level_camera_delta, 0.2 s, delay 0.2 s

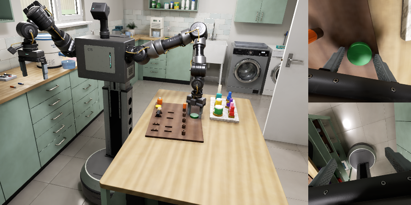R -561 341 1065, 0 100 0, -96 0 29, 110. L 275 636 1288, 0 100 0, 78 0 -62, 66. Base. Camera 665, 1 40 92, 100 -3 0

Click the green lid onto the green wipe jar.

R500500500 L500502501 B500500500
